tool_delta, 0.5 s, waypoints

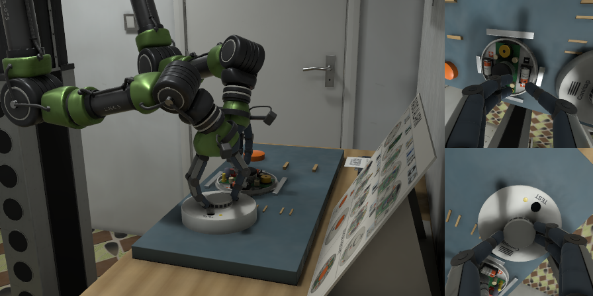R -16 358 881, 1 100 0, -95 1 -32, 47, tips 0 -32 145, 12 32 147, -12 32 147. L 30 333 1017, 6 97 25, -31 26 -91, 20, tips 0 19 145, 12 -18 147, -12 -18 147. Base. Camera 431, -1 28 96, 100 3 0

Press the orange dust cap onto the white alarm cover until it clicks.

R482485478500499436485t500506498i500494499m500494499 L482380539485501501545t500522500i500477500m500477500 B500500500
